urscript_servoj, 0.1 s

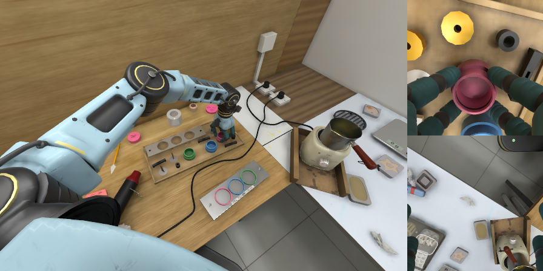R joints 36 136 -10 110 138 -104 -83, 271 -412 470, 0 0 -100, 0 100 0, 112, tips 19 -66 131, 19 66 131, -19 66 131, -19 -66 131. L joints 88 16 -125 54 -68 61 -82, 581 163 37, -1 0 -100, -43 -90 0, 23, tips 19 18 130, 19 -21 131, -19 -20 131, -19 18 130. Torso joints 684. Base. Head 26 51. Camera 121 32 628, 56 27 -78, 44 -90 0
servoj([0.6250, 2.3800, -0.1740, 1.9280, 2.4041, -1.8169, -1.4413]) # right
rq_move(0) # right
set_thumb([0.019, -0.066, 0.131]) # right
set_index([0.019, 0.066, 0.131]) # right
set_middle([-0.019, 0.066, 0.131]) # right
set_ring([-0.019, -0.066, 0.131]) # right
servoj([1.5429, 0.2764, -2.1897, 0.9432, -1.1865, 1.0606, -1.4397]) # left
rq_move(203) # left
set_thumb([0.019, 0.018, 0.130]) # left
set_index([0.019, -0.021, 0.131]) # left
set_middle([-0.019, -0.020, 0.131]) # left
set_ring([-0.019, 0.018, 0.130]) # left
set_torso([0.684])
set_base([0.000, 0.000, 0.0000])
set_head([0.4502, 0.8986])

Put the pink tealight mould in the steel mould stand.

servoj([1.5535, 0.2819, -2.1895, 0.9572, -1.1873, 1.0643, -1.4333]) # left
rq_move(237) # left
set_thumb([0.019, 0.011, 0.128]) # left
set_index([0.019, -0.008, 0.126]) # left
set_middle([-0.019, -0.008, 0.127]) # left
set_ring([-0.019, 0.007, 0.126]) # left
set_base([0.000, 0.000, -0.0001])
